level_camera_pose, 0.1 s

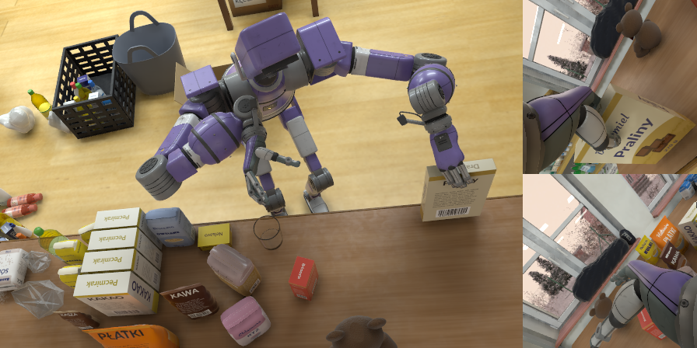R -143 931 576, 74 16 -65, -67 9 -74, 96, tips 15 -12 123, 21 106 124, 4 106 125, -13 107 122. L 293 1080 630, 44 88 -17, 8 15 98, 30, tips 16 -25 125, 21 -70 126, 4 -71 125, -13 -70 121. Camera 1303, -17 83 54, 98 20 0
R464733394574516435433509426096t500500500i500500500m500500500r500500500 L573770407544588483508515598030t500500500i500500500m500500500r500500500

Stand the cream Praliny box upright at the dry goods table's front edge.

L574771408544588483509514599016t499483496i500508498m500505499r500502500
